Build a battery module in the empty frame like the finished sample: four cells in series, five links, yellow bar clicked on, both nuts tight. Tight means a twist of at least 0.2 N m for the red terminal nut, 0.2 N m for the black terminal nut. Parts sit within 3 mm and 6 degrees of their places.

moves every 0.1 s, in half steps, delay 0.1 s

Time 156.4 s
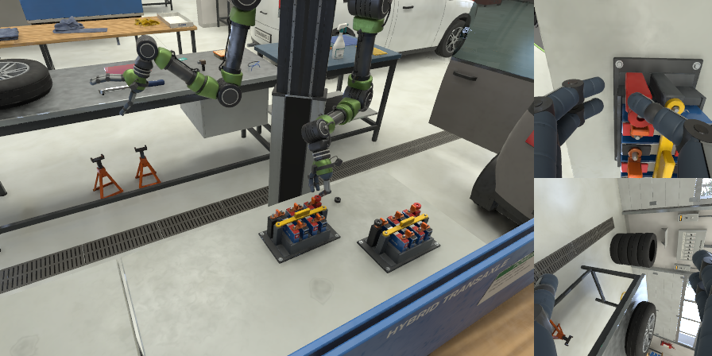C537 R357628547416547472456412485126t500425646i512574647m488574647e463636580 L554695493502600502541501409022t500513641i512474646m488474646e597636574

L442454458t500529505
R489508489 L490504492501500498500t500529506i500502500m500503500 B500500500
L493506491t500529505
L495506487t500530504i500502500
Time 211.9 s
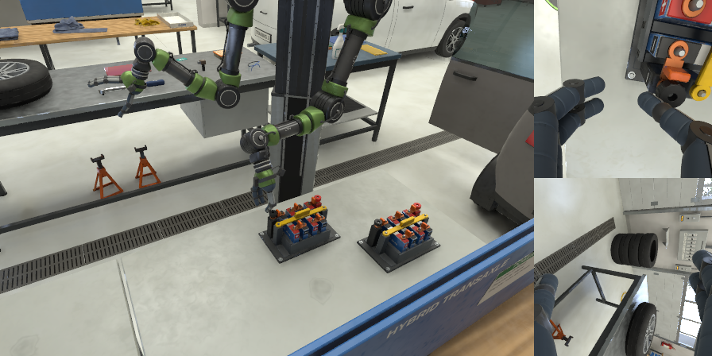C537 R356630545416547472455412485126t500425646i512574647m488574647e463636580 L505694475500600499554500416031t500522645i512474647m488474647e564632544

L531472515t500502501
L525466493t500504501
L527474455
L533492425t500503500
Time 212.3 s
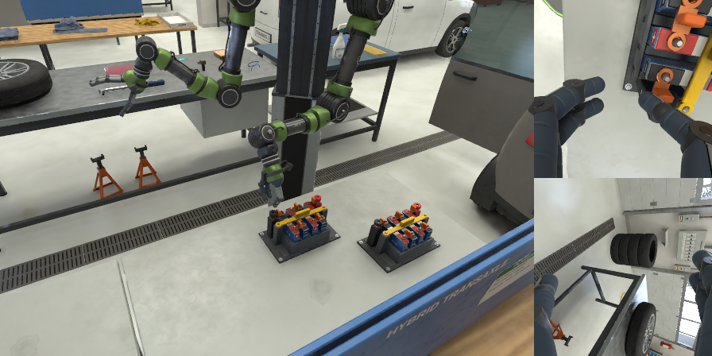C537 R357629545416547472455412485126t500425646i512574647m488574647e463636580 L510690475500600500554500416034t500525646i512474647m488474647e567633545

L521518435
L500534463
L477532488
L461516495
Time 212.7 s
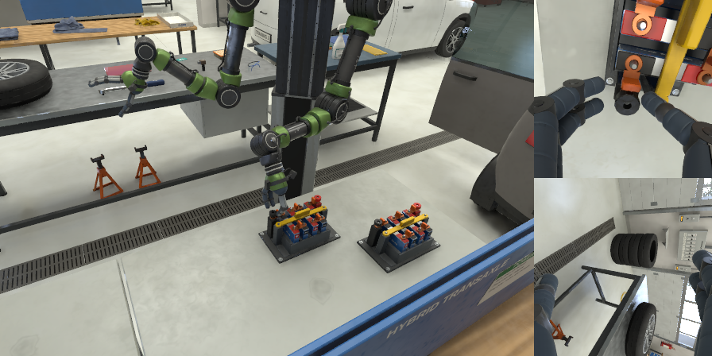C537 R356629545416547472455412485126t500425646i512574647m488574647e463636580 L511694466500600500554500416036t500527645i512474647m488474647e564631540

L453504504
L451500514
L462500534
L479500550t500493499
